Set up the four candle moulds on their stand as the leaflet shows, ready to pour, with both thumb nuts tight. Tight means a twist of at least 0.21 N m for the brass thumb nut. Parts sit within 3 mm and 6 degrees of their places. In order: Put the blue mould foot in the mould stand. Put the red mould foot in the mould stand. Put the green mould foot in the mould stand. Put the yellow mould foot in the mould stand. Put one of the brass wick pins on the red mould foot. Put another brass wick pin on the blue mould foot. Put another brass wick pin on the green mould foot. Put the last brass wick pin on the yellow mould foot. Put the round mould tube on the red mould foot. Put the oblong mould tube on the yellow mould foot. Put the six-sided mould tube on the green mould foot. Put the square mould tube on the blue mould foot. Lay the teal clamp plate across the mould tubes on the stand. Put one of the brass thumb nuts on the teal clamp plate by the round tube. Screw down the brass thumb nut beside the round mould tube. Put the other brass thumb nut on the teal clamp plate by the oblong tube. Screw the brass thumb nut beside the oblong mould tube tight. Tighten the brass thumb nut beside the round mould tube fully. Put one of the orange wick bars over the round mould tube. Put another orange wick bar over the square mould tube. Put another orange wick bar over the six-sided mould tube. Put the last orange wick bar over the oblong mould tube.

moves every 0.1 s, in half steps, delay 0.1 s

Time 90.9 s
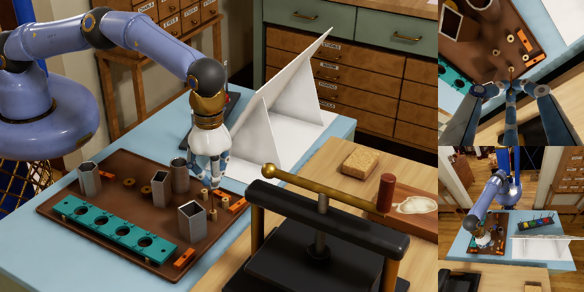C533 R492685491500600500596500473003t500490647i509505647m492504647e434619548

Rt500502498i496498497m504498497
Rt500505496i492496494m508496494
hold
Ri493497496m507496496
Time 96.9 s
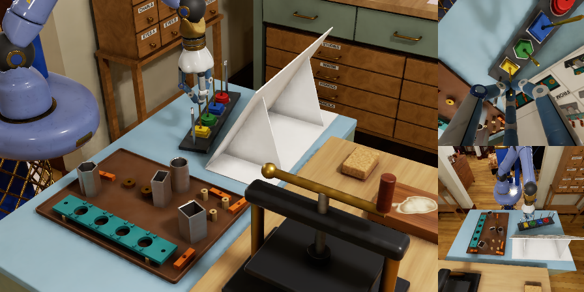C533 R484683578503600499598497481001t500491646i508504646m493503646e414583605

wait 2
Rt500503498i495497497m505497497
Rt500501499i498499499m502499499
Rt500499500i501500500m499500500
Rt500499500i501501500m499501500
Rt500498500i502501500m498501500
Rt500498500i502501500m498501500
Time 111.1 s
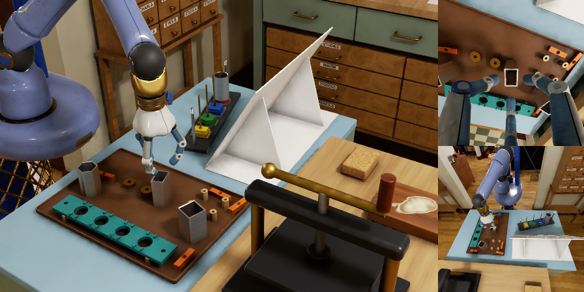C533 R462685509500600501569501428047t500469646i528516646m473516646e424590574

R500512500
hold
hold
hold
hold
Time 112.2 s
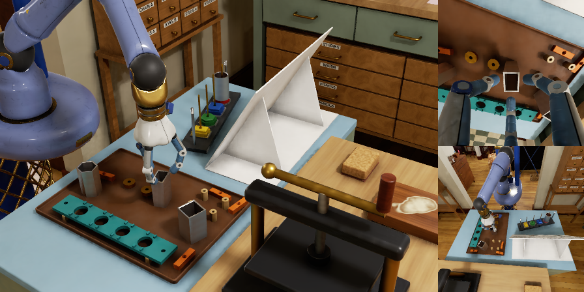C533 R462692509500600500569500428047t500469646i528516646m473516646e427594573

R500516500
hold
hold
Rt500502500i498499500m502499500
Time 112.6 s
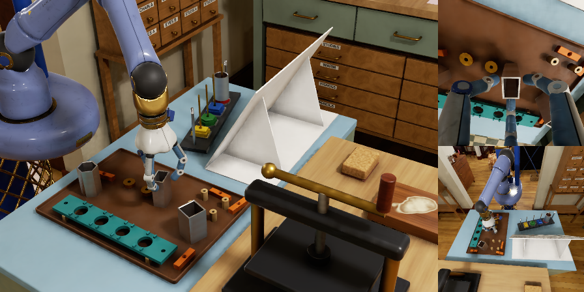C533 R462695509500600500569500428047t500469646i528516646m473516646e428595572

Rt500508500i493496500m507496500
Rt500503500i498499500m502499500
Rt500505498i494496498m506497498
Rt500502500i499499500m501499500
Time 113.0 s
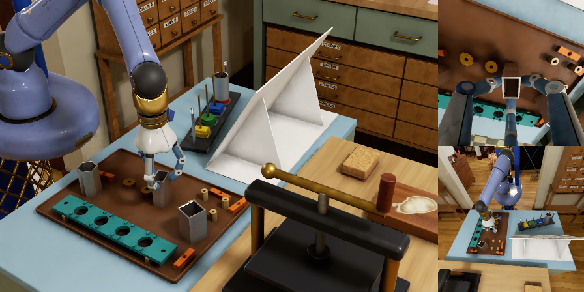C533 R462695509500600500569500428038t500474646i524514646m476513646e428595572

Rt500503501i497498501m503498501
Rt500502499i497498499m503498499
Rt500507497i489494495m511494495
Rt500513494i483490491m517490491
hold
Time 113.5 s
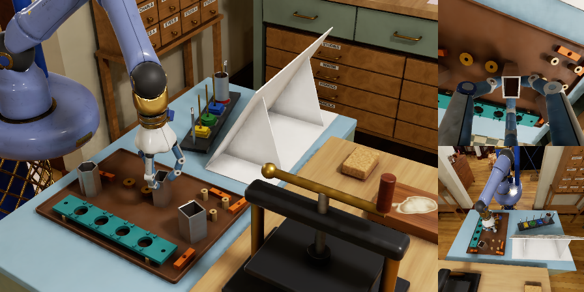C533 R462695509500600500569500428033t500476646i521512646m479512646e428595572

Rm514493493
Rm513493494
R500496500
R500480500i485490492
R502458504500498500500
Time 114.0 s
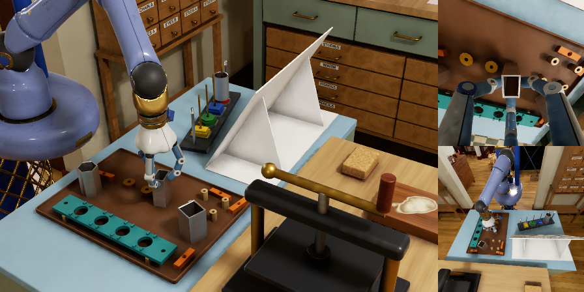C533 R462695509500600500569500428029t500477646i520512645m481511645e428594572

R508442523500486500500
R514436544500474500500i486489492
R517446554500466500500
R518458558500462500500
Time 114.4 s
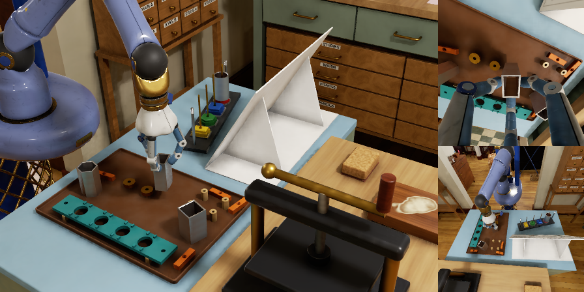C533 R464682515500600500578499437029t500476646i520512645m482510644e421587578

R520464560502460500500
R522466563502460500500e479480530
R520466562500460500500
R520466562500462500500
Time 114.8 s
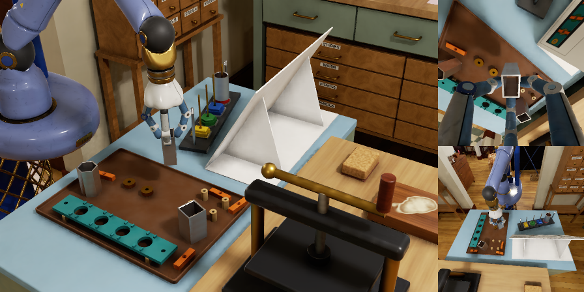C533 R468676526501600500591499459029t500476646i520512645m482510644e417583583

R518466560502462500500
R520466560502460502500t500513494i486488492m511493494
R520466562502460502500
R520464562502462500500
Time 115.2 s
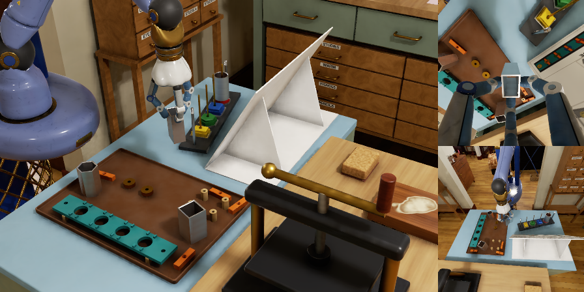C533 R472668541500600500600500491029t500476646i520511645m482510644e411578588

R520464560500462500500
R520466560500460500500
R520466562502460500500
R520466560502462500500e490496517
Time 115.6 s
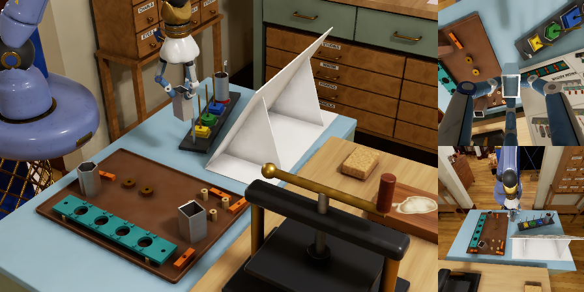C533 R477660554500600500598500520029t500476645i520511645m482510644e407576591

R520466560502462500500
R520466562502460500500
R518474560500460500500i487487492m510494495
R518490558500462500500
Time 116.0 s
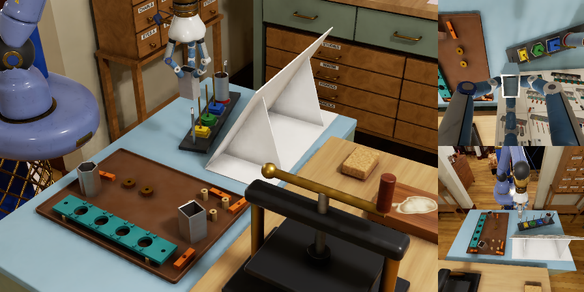C533 R481653567500600501588500547029t500476645i520511645m482510644e405575594

R517530552502466500500
R514572540502474500500
R508598523500486498500
R501606508e531522513
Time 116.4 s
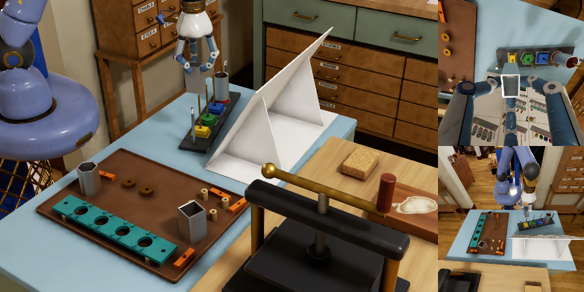C533 R484660576499600501576500565029t500476645i521511645m482510644e408577596

R498600500e533524511
R500586500500500500500e531522507
R498560500e522518502
R498538498m509494496e514512501
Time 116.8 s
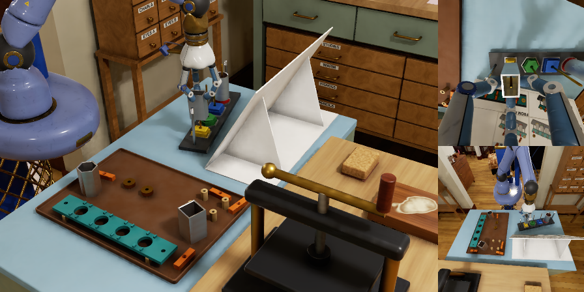C533 R484683578499600501575500566029t500476645i521511645m482510644e416582598

R498518498
hold
hold
R500498500
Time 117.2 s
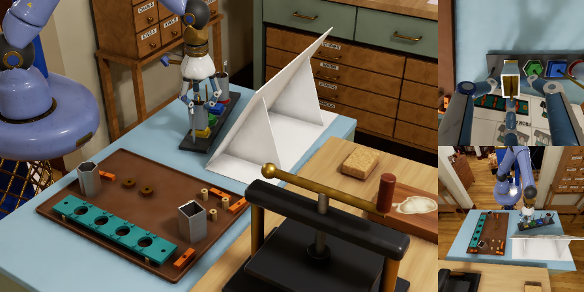C533 R484686578500600501575500566029t500476645i521511645m482510644e416583598

hold
Rt501514493m508494496
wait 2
R502500498
R506500499500502500500
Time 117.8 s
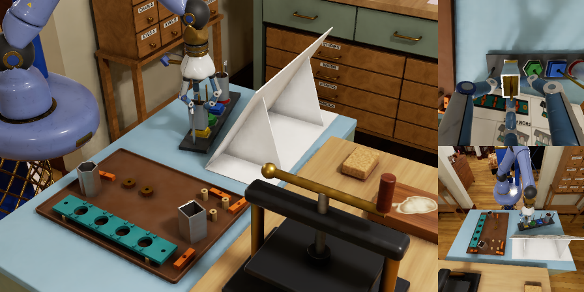C533 R484686578500600501575500566029t500476645i521511645m482510644e416583599

R506504499500504502500
R506506499
R504508498500502500500
R500508500t501514494i486486492m507494497
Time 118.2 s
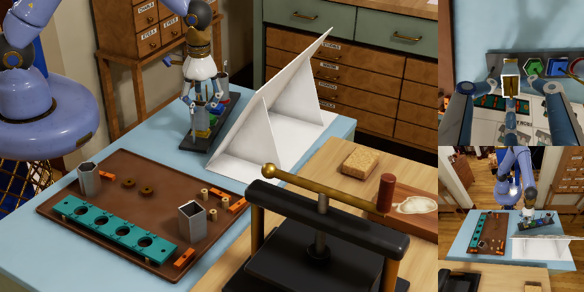C533 R485687577499600501576500565029t500476645i521511645m482510644e418585599

R498510500
R500510500
R500506500
R500502500
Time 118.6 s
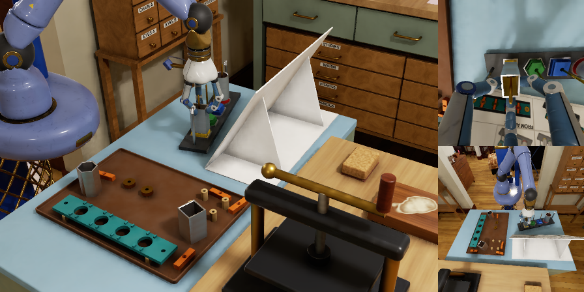C533 R485689577499600501577500564029t500476645i521511645m482510645e419585599

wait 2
Rt501511496i489490494m505496498
Rt500504498i496496498m502499499
Rt500499500i501500500m499500500
Rt500499500i501500500m499501500
Rt500499500i501501500m498501500
Rt500498500i502501500m498501500
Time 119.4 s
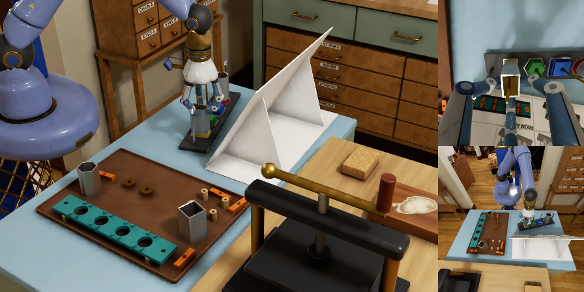C533 R485690577499600501576500564034t500474645i522512645m480511645e419585598

Rt500497500i502501500m497501500
Rm498501500
Ri502501500m496502500
Rt500499501i502502501m496503501
R500496500t500498501i502502501
R498482500i502502501m497502501
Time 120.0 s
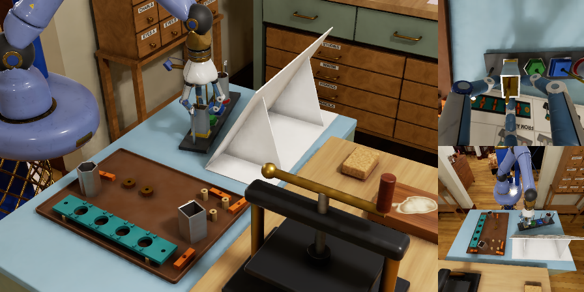C533 R485690577499600501576500564042t500471646i525514646m475513645e419585599

R494462495
R480440482
R461432468500502502500t500497500i503502500m497502500
R439448449500504502500t500496500i504502500m497503500
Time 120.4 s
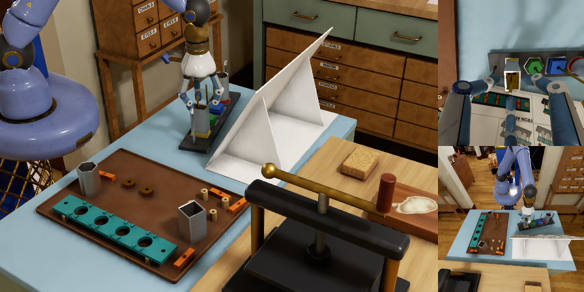C533 R483680575500600501577500564045t500469646i527515647m473515646e412580596

R424472438500504500500
R417490431500504500500e448468477
R415498431500504502500
R417500431500504502500
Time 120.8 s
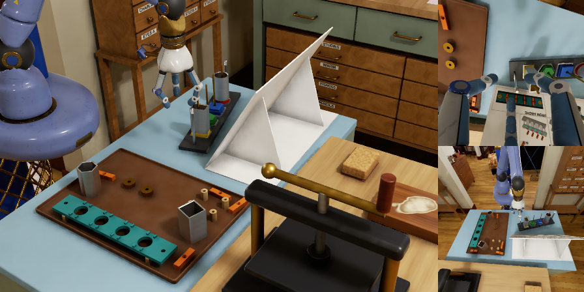C533 R467675562500600501578499562053t500466646i530517647m470518646e401572591

R415500429498506502500
R415502429
R417502431500504502500
R417500431500504502500
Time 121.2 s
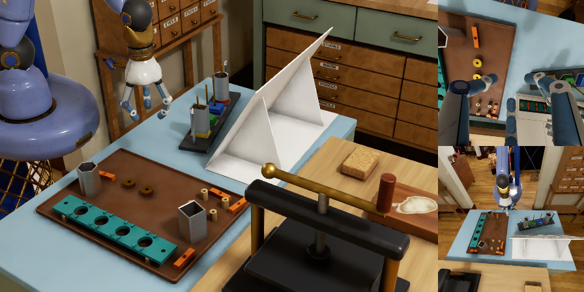C533 R449675547500600500580500560053t500466646i530517647m470518646e391568584

R415500429498504502500
R415500431498504500500
R417502431500506500500
R419508431500506502500
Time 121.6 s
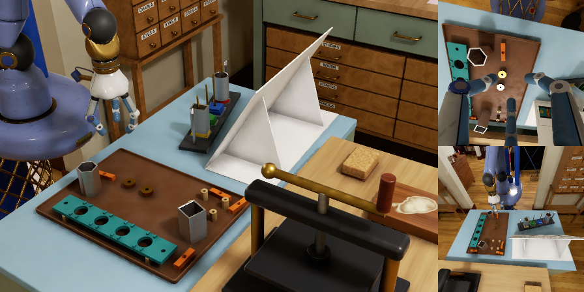C533 R431675532501600500582499557053t500466646i530517647m470518646e383566580

R426516438e507502487
R450538459498502502500
R478556482
R495554493
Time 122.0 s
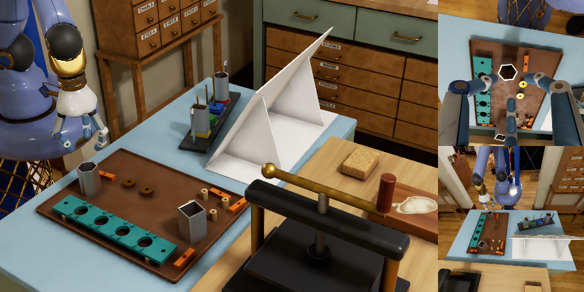C533 R418681521500600500584500555053t500465646i530517647m470518646e388568576

R498536498
R498516500
hold
hold
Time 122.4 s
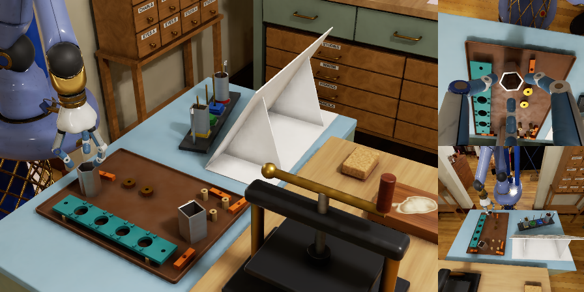C533 R417688521500600500584500555053t500465646i530517647m470518646e392569575

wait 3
R500500500
hold
hold
R502516500
R502532498500502498500
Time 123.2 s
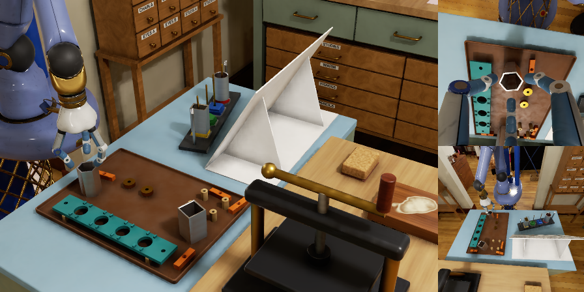C533 R417689521500600500583500555053t500465646i530517647m470518646e393570574

R502534498
R500526500
R500516502
R500506500
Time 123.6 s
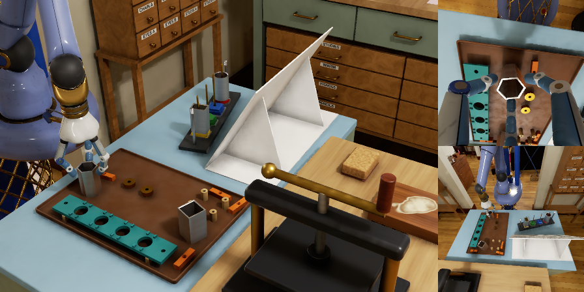C533 R418695521500600500584500554053t500465646i530517647m470518646e397572572

R500500500500500500500
Rt500502500i497499500m501499500
Rt500508500i493496500m506496500
Rt500503500i498499500m501499500
Rt500504499i494496498m506496499
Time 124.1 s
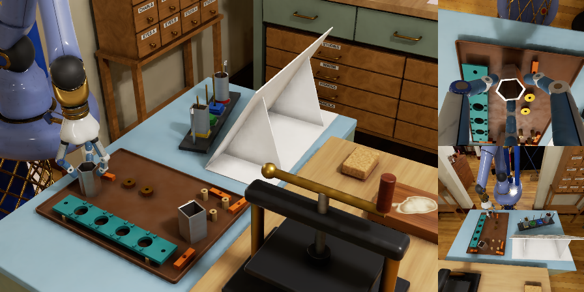C533 R418695521500600500584500554045t500470646i527515647m473516646e397572572

Rt500510497i487492495m513492496
Rt500516495i481489492m519489492
Rt500515495i482490492m518490492
hold
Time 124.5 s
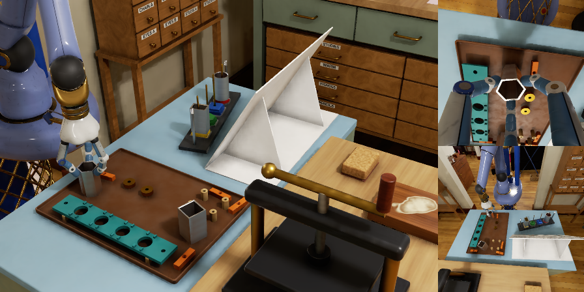C533 R418695521500600500584500554039t500473646i523513645m476514646e397572572

R500496500t500513495
R500480500
R504460502
R516436516
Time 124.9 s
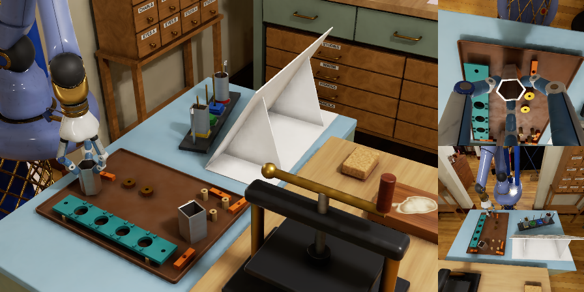C533 R418691521500600500584500554039t500473646i523514645m476514646e394570574

R531422531
R551430551502498500500
R565446567
R573458574502498502500
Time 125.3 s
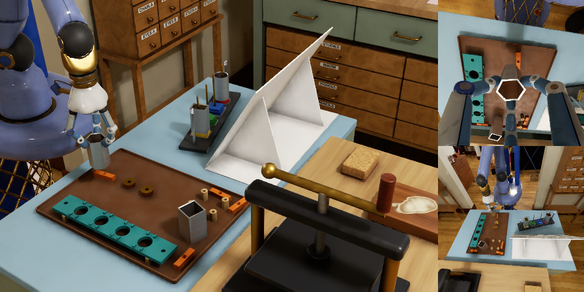C533 R428677531500600500584499555039t500473646i523514645m476514646e383566580

R573462576
R575464576500498500500
R575464574e510502523
R575464574
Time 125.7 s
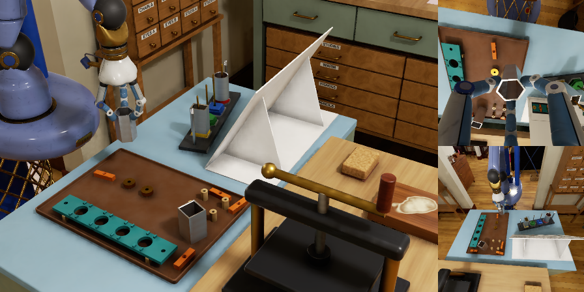C533 R443669547500600500583501556039t500473646i523514645m476514646e383566584

R575464576502498500500
R573464576
R573464576502498498500
R573464574502498498500
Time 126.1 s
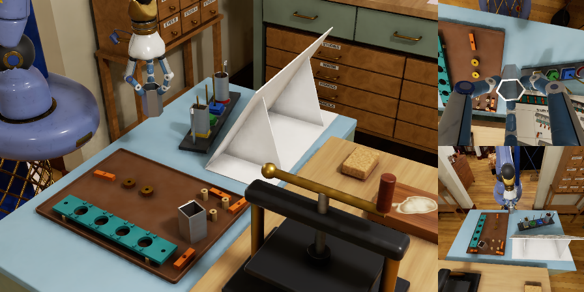C533 R457662561499600500583501556038t500473646i523514645m476514646e387567588

R573462574
R575462574e545518533
R575466576500498500500e548524537
R575478576e553528536
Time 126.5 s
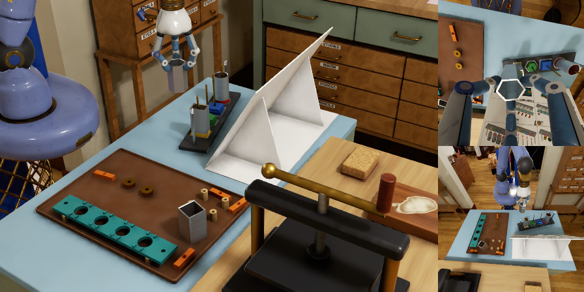C533 R475653579499600500582501557038t500473646i523513645m476514646e398572596

R573498572502498498500e555534532
R558536558502498498500
R540574540
R522598520
